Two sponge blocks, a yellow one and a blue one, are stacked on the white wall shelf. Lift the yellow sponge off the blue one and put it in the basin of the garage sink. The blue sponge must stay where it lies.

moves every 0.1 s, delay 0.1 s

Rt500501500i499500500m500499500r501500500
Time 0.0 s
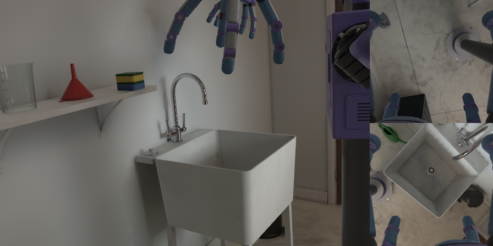C513 R544490664459591508555518581195t500390679i609500679m500609679r391500679 L515505443482597518505482598196t500610679i610500679m500390679r390500679

R495502499498500502500t500512500i488500500m500488500r512500500
R486505497494500504500
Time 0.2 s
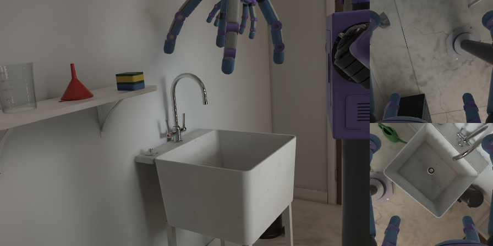C513 R544490664458591508555518581195t500392679i608500679m500608679r392500679 L515505443482597518505482598196t500610679i610500679m500390679r390500679

R476507495490501507500t500510499i490500499m500490499r510500499
R468509493487501510500t500506499i490500499m500490499r510500499
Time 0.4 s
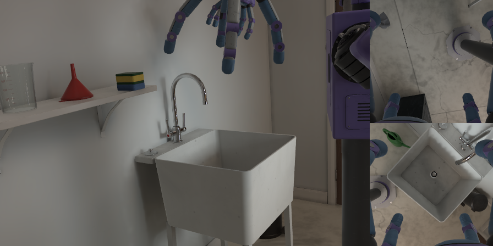C513 R540491664455589503555525580176t500402679i598500679m500598679r402500679 L515505443482597518505482598196t500610679i610500679m500390679r390500679

R463509492486501512500t500505500i489500500m500489500r511500500
R461509493485502513500t500505500i488500500m500488500r512500500
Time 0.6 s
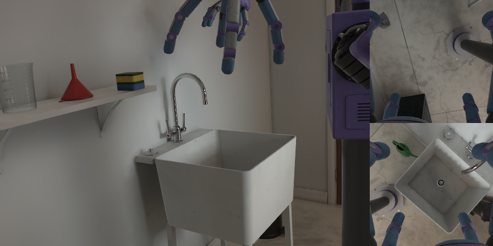C513 R533493662449586495553536577166t500406679i592500679m500592679r408500679 L515505443482597518505482598196t500610679i610500679m500390679r390500679

R460509492485502513500t500507500i487500500m500487500r513500500
R461509492485502513500t500508500i488500500m500488500r512500500
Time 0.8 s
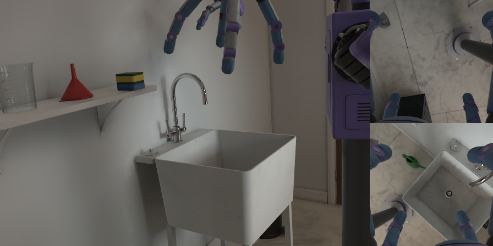C513 R524495660441580487550549571155t500409679i584500679m500584679r416500679 L514505443482597518505482598196t500610679i610500679m500390679r390500679

R462509492485503513500t500509500i488500500m500488500r512500500
R463509492485503513500t500509500i495500500m500495500r505500500
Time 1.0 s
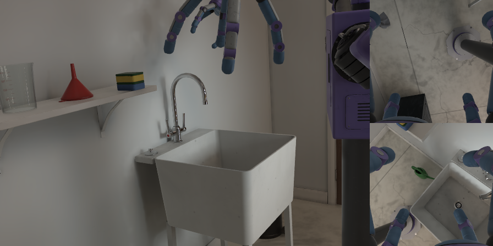C513 R516497659434573480547560565142t500415679i576500679m500576679r424500679 L515505443482597518505482598196t500610679i610500679m500390679r390500679

R465510491485503513500t500509500i495500500m500495500r505500500
R467512490485503513500t500509500
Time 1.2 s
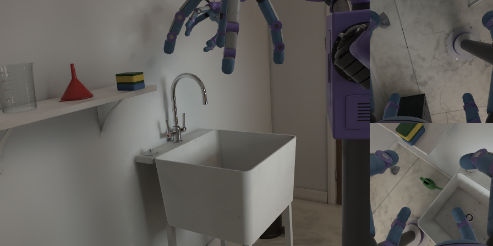C513 R510498657429567476544568559133t500419679i573500679m500573679r427500679 L515505443482597518505482598196t500610679i610500679m500390679r390500679

R470513488484504513500t500501500i494500500m500494500r506500500
R472513487484504513500t500513499i477500497m500477497r523500497
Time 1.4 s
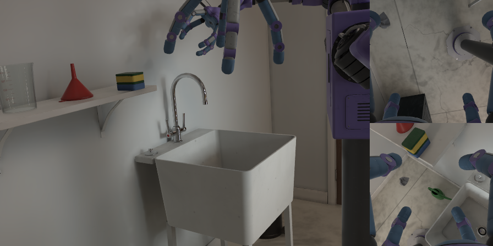C513 R501501655422555470537579548124t500426679i570500679m500570679r430500679 L515505443482597518505482598196t500610679i610500679m500390679r390500679

R475514487485504512500t500505500i493500500m500493500r507500500
R478514488485505512500t500502501i507500501m500507501r493500501
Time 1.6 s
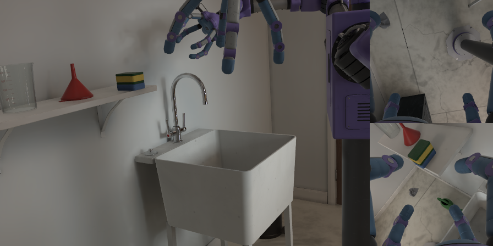C513 R495503652417544467531587538106t500432678i558500678m500558678r442500678 L515505443482597518505482598196t500610679i610500679m500390679r390500679

R482514488485506512500t500497500
R484514489485507512500i508500500m500508500r492500500
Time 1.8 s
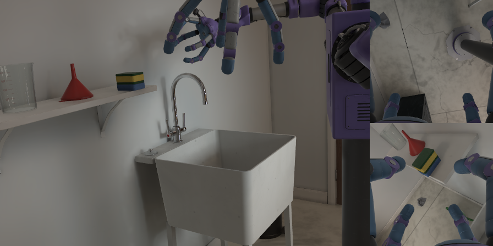C513 R492505650413536466526591531110t500432679i562500679m500562679r438500679 L514505443482597518505482598196t500610679i610500679m500390679r390500679

R487513490486508511500
R489513491486509510500
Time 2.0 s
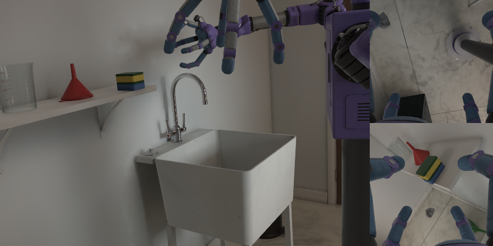C513 R487508647408523468518597517119t500430678i569500679m500569679r431500679 L515505443482597518505482598196t500610679i610500679m500390679r390500679

R492513492486510510500
R494514493487511509500
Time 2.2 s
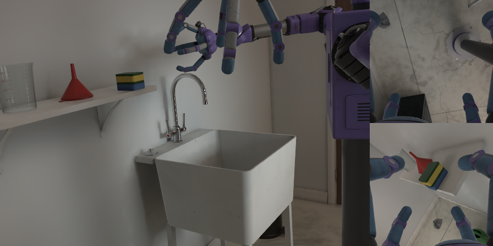C513 R485510646405513472512599506119t500430678i570500679m500570679r430500679 L515505443482597518505482598196t500610679i610500679m500390679r390500679

R496512493487511508500
R498511493486512506500
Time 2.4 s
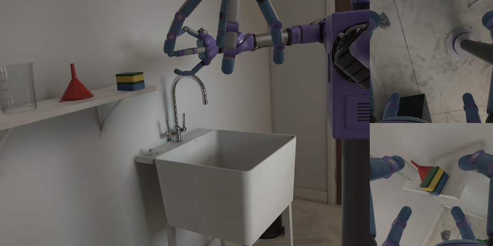C513 R484513645402504479505600496119t500430678i570500679m500570679r430500679 L515505443482597518505482598196t500610679i610500679m500390679r390500679

R499511493487513505500
R500510493488512504500
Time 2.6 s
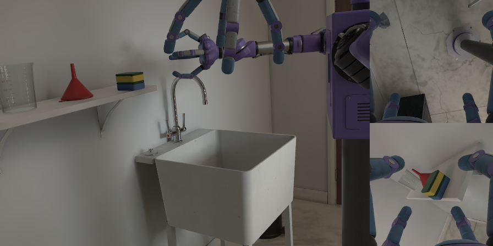C513 R483515644401498487500599486119t500430678i570500679m500570679r430500679 L515505443482597518505482598196t500610679i610500679m500390679r390500679

R500509493489511502500
R499508491489511500500
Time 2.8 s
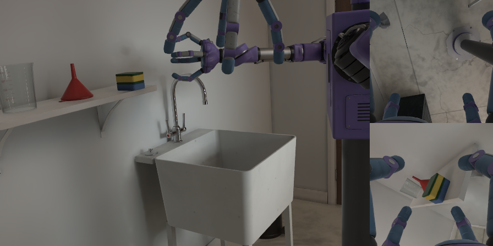C513 R484517643400495496496597478119t500430678i570500679m500570679r430500679 L515505443482597518505482598196t500610679i610500679m500390679r390500679

R499508488489510499500
R499506487489510499500
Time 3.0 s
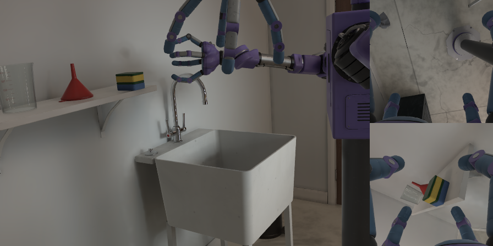C513 R483518642400495504494595471119t500430678i570500679m500570679r430500679 L515505443482597518505482598196t500610679i610500679m500390679r390500679

R499503489490509498500
R498501489491508498500
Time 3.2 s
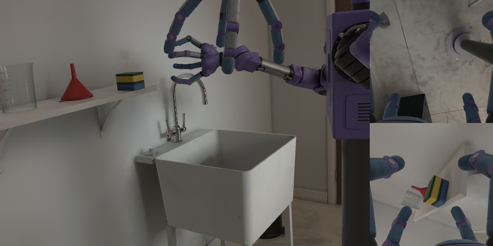C513 R483519639401496511492593464119t500430678i570500679m500570679r430500679 L515505443482597518505482598196t500610679i610500679m500390679r390500679

R497500489492507497500
R495498489491507497500
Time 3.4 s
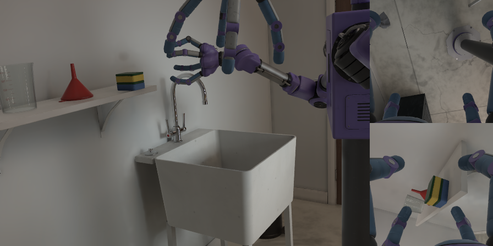C513 R483520637401498516492591458119t500430678i570500679m500570679r430500679 L515505443482597518505482598196t500610679i610500679m500390679r390500679

R493496489491506496500
R492495489491506496500
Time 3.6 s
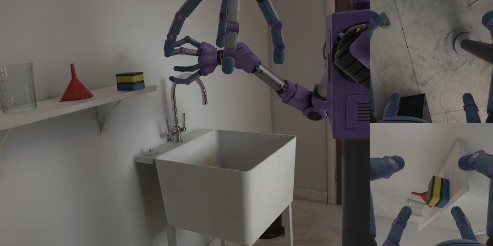C513 R482519635402502521492588453119t500430678i570500679m500570679r430500679 L515505443482597518505482598196t500610679i610500679m500390679r390500679

R490494490491506495500
R487493490491506494500
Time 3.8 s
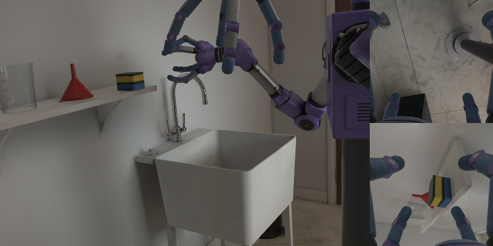C513 R480518633403506524492585448119t500430678i570500679m500570679r430500679 L515505443482597518505482598196t500610679i610500679m500390679r390500679

R485493490491505494500
R482493488490505493500
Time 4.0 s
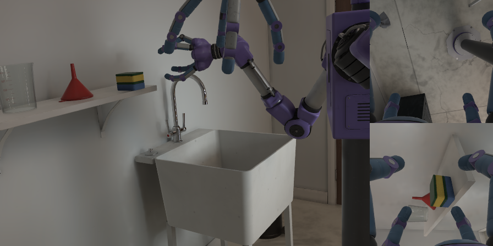C513 R478517631404510526493582444119t500430678i570500679m500570679r430500679 L515505443482597518505482598196t500610679i610500679m500390679r390500679

R480492487490506492500
R477491484489506490500
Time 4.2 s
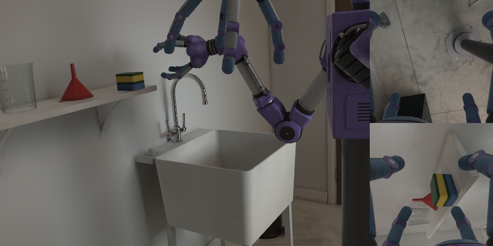C513 R473516629406518529496577437119t500430678i570500679m500570679r430500679 L515505443482597518505483598196t500610679i610500679m500390679r390500679

R475491482489507488500
R474490481489508487500
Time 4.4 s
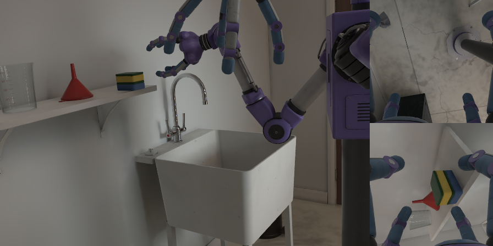C513 R468514625409527530498572431119t500430678i570500679m500570679r430500679 L515505443482597518505483598196t500610679i610500679m500390679r390500679

R474489479490509487500
R476488480491510486500
